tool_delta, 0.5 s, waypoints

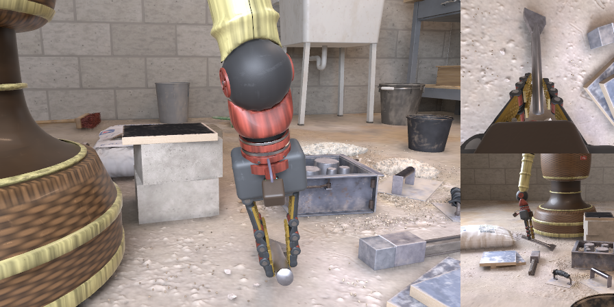R 73 269 518, 15 96 25, 99 -16 0, 23. Camera 347, 0 21 98, 100 0 0

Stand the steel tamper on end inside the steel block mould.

R634525424514516492477
